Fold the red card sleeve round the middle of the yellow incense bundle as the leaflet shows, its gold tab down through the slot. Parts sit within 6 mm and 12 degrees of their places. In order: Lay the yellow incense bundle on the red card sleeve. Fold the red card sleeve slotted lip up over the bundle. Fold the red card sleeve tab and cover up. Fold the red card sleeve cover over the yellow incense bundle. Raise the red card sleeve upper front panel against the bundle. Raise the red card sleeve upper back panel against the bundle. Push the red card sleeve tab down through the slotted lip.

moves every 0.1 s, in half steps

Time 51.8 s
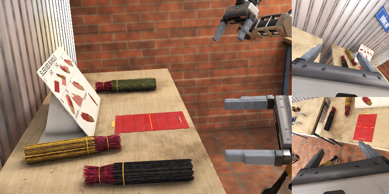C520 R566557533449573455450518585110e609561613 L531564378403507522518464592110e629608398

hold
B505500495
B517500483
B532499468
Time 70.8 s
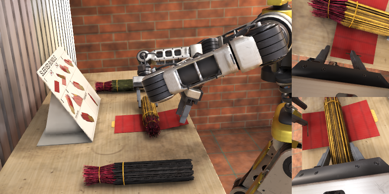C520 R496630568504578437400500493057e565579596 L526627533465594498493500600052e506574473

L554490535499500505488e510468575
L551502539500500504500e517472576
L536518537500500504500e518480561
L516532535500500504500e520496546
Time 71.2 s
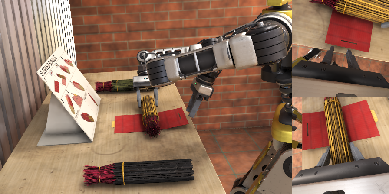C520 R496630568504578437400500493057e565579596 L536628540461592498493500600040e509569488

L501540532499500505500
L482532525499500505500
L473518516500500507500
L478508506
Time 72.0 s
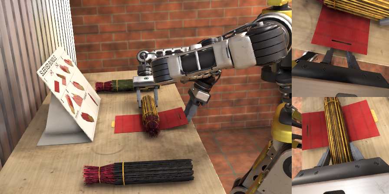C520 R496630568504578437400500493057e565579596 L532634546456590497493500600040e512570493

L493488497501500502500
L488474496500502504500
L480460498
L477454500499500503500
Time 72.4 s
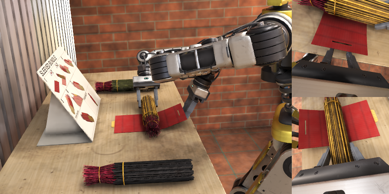C520 R496630568504578437400500493057e565579596 L530629546454589498494500600040e510567492

L471454499499500503500
L466456497e484458489
L461460497e480444486
L460462499500500496500e482450481
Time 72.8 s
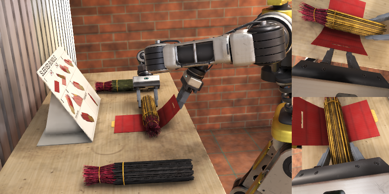C520 R496630568504578437400500493057e565579596 L523619545453588497494500600040e507558489

L457468498499500491500e483470471
L455472499501498490500
L454478497502500487500
L450482497501500486500
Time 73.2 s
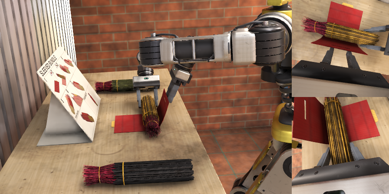C520 R496630568504578437400500493057e565579596 L514613545460592498494500600040e503553482

L449492496501500486500
L447500497501500486500
L448506498501500486500
L450510497502500485500
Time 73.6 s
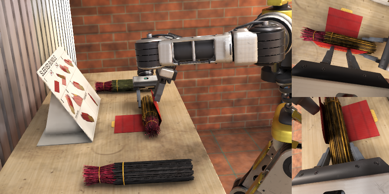C520 R496630568504578437400500494057e565579596 L503612544471596498494500600040e501552475

L454512497501500483500
L457510498500500484500
L464510498502500487500
L474510499501498490500
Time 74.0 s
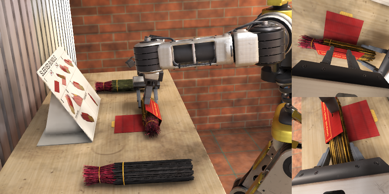C520 R496630568504578437400500494057e565579596 L494614543482598499494500600040e500554472

L501508502501500490500
L530506503501500490500
L549508504499500491500
L558512503499500491500
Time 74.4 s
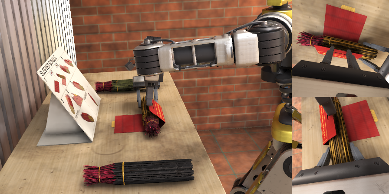C520 R496630568504578437400500493057e565579596 L498615544489599499494500600040e500555472

L559518505
L551522504
L540528504499500503500
L532534502499500503500
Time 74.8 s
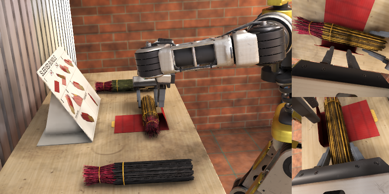C520 R496630568504578438400500493057e565579595 L509618544489599499493500600040e501558474

L527548502498502501500
L513538502499500503500
L505520501501500502500
hold
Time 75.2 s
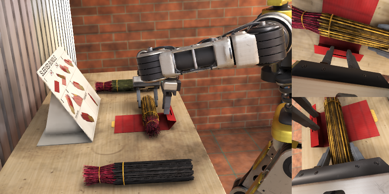C520 R496630568504578437400500493057e565579596 L513625545488599499494500600040e502561476

hold
L500488500
L500472500
L500454500499500503500
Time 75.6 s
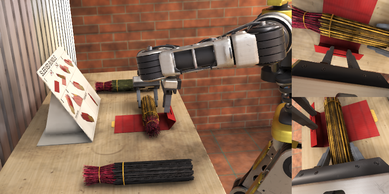C520 R496630568504578437400500493057e565579596 L513622545488599499494500600040e502560475

L496444500500500504506
L474454499499500505500
L445472498500500507509
L418492495499500505500
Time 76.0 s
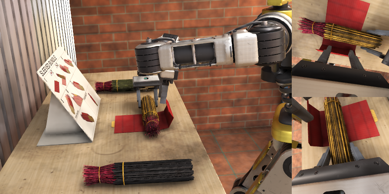C520 R496630568504578437400500493057e565579596 L508613544483599499494500600055e501555474

L402502496500500504509
L396508494500500504500
L398510493500500507506
L403518493
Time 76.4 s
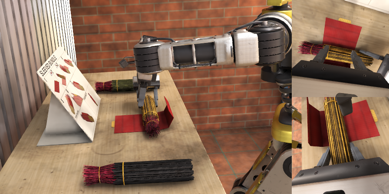C520 R496630568504578437400500493057e565579596 L486614543480598499494500600070e500554472

L409526496500500504500
L419542497
L428554496
L435566497500500500500
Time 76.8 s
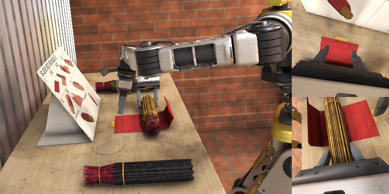C520 R496630568504578437400500493057e565579596 L468622542479598498494500600070e501558474

L443566499502500499503
L465544500
L488516500500500500500
hold
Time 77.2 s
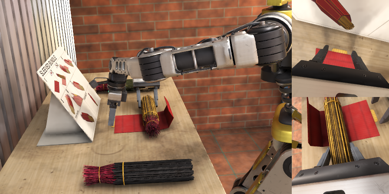C520 R496630568504578437400500493057e565579596 L460631541480598499494500600073e503562479

hold
hold
hold
L498514501501500495500
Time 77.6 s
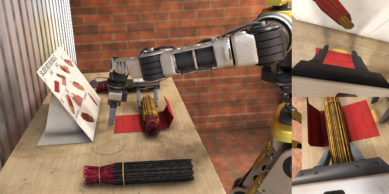C520 R496630568504578437400500493057e565579596 L460631541480598499494500600073e503562479

L498526501501500490500
L501524502
L503512501501500497500
L502506499
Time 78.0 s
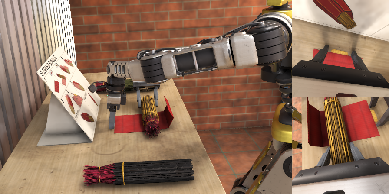C520 R496630568504578437400500493057e565579596 L461635541484599499494500600073e505564481

L500506500499500498500
L500506500499500498460
L500506500500500500460
L500506500500500500461
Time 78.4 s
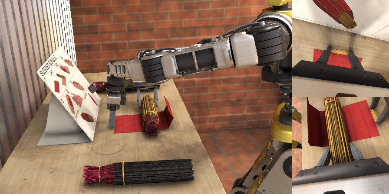C520 R496630568504578438400500493057e565579595 L461635541484599499494500600055e505564481

hold
L500504500
L500498500500500507500
L500492500499500514500
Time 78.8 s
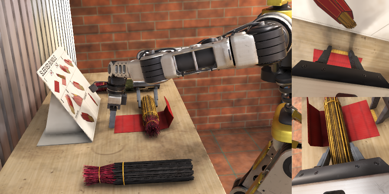C520 R496630568504578437400500493057e565579596 L461635541480598499494500600054e504564480

L501492502498500513500
L501496502500500507510
L501500502501500502508
L500500500501500497500
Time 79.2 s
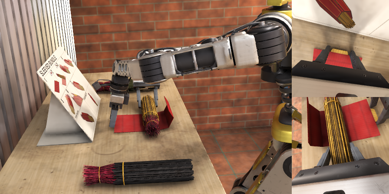C520 R496630568504578437400500493057e565579596 L461634541476597499494500600062e503563478

L498506501501500490500
L498510501501502483500
L499510498501500486500
L500506500
